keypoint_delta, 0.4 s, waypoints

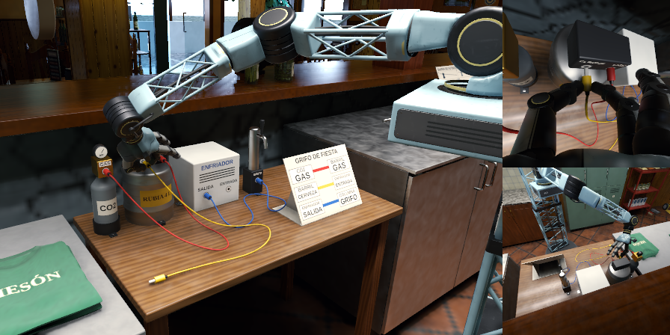R -318 488 1272, 2 73 69, 78 -44 45, 10, tips 0 -16 174, 30 94 177, 0 17 177, -30 95 177. Base. Camera 716, 1 36 93, 100 -3 0

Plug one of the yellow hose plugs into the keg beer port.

R490499515508497504492505495t500527486m500452468r500501499 B500500500
